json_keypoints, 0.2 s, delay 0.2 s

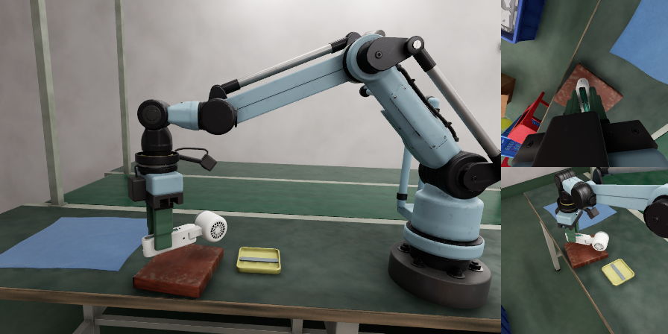R 504 47 78, 0 0 -100, 64 -77 0, 20. Camera 327 515 306, 5 -98 -19, -100 -5 3
{"arm": {"points": [504.2, 46.6, 198.3, 491.3, 62.3, 78.4, 516.7, 31.5, 78.2]}}

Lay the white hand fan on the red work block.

{"arm": {"points": [505.6, 50.5, 188.6, 499.4, 58.3, 68.6, 512.3, 43.0, 68.6]}}
